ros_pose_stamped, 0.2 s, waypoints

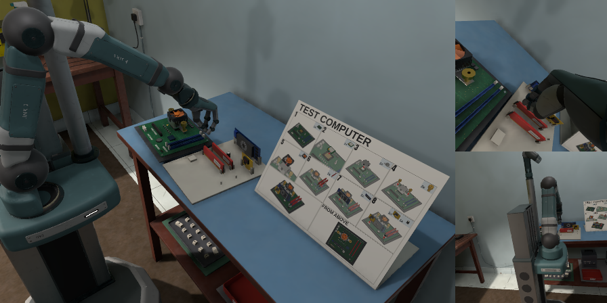R 91 530 104, 2 0 -100, 6 100 0, 0, tips 11 46 119, 21 46 124, 2 51 126. Base. Camera 915 -13 735, -64 49 -59, 61 79 0
pose: {position: {x: 0.0909, y: 0.5295, z: 0.1042}, orientation: {x: 0.031, y: 0.999, z: -0.001, w: 0.009}}
gripper: {position: 0.0000}
thumb: {thumb_x: 0.0112, thumb_y: 0.0460, thumb_z: 0.1194}
index: {index_x: 0.0208, index_y: 0.0463, index_z: 0.1243}
middle: {middle_x: 0.0018, middle_y: 0.0505, middle_z: 0.1257}
base: {forward: 0.0000, left: 0.0000, turn_left: 0.000}

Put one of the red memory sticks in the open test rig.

pose: {position: {x: 0.0902, y: 0.5295, z: 0.1032}, orientation: {x: 0.036, y: 0.999, z: -0.002, w: 0.005}}
thumb: {thumb_x: 0.0116, thumb_y: 0.0530, thumb_z: 0.1163}
index: {index_x: 0.0245, index_y: 0.0432, index_z: 0.1223}
middle: {middle_x: 0.0036, middle_y: 0.0472, middle_z: 0.1238}
base: {forward: 0.1112, left: 0.0002, turn_left: 0.004}
